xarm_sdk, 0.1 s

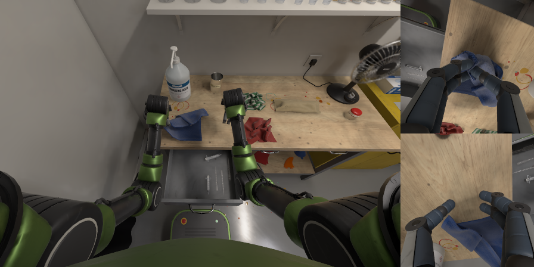R 631 -149 1020, 3 0 -100, -98 21 -3, 41, tips 0 -29 145, 12 28 146, -12 28 146. L 582 180 1027, 0 0 -100, 98 21 0, 0, tips 0 14 144, 12 0 145, -12 1 146. Base. Head 0 58. Camera 103 0 1696, 53 0 -85, 0 -100 0
right.set_servo_cartesian([631.2, -149.4, 1020.3, -178.3, 0.2, -101.9])
right.set_gripper_position(273)
right.move_thumb(0.0, -29.5, 145.4)
right.move_index(11.5, 28.1, 146.4)
right.move_middle(-11.5, 28.3, 146.3)
left.set_servo_cartesian([581.7, 179.9, 1027.1, 179.9, 0.0, 102.0])
left.set_gripper_position(0)
left.move_thumb(0.0, 13.8, 143.6)
left.move_index(11.5, 0.5, 144.7)
left.move_middle(-11.5, 0.8, 145.9)
base.move(0.0, 0.0, 0.0)
head.move(0.0, 58.0)

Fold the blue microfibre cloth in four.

right.set_servo_cartesian([629.8, -146.4, 1019.4, -178.2, 0.2, -101.9])
right.set_gripper_position(257)
right.move_thumb(0.0, -26.9, 145.4)
right.move_index(11.5, 25.6, 146.5)
right.move_middle(-11.5, 26.4, 146.3)
left.set_servo_cartesian([581.6, 179.6, 1026.9, 179.9, 0.0, 102.2])
left.move_thumb(0.0, -15.1, 127.0)
left.move_index(11.5, 20.7, 131.5)
left.move_middle(-11.5, 24.4, 130.5)
